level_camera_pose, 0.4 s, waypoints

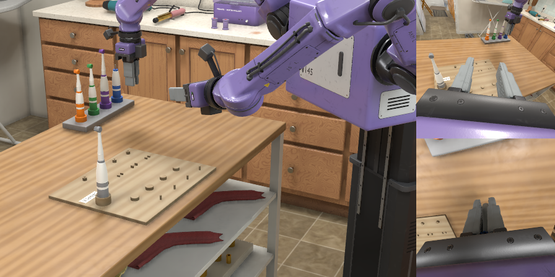R -228 596 1946, 0 100 -1, 43 1 90, 13. L -52 460 1420, -56 25 79, 81 1 58, 42. Base. Camera 742, 0 37 93, 100 0 0
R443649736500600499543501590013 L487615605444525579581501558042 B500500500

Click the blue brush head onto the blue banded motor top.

R429643768500600500542500591007
